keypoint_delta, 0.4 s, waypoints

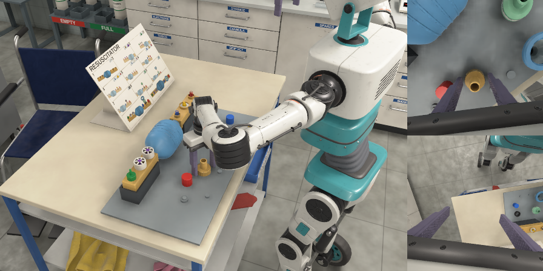R 314 581 1469, 0 100 0, -64 0 -77, 128. L -9 954 978, 0 100 0, 83 0 56, 65. Base. Camera 984, -1 64 77, 100 1 0

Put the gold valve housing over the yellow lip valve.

L500500500483500489517500512 B500500500
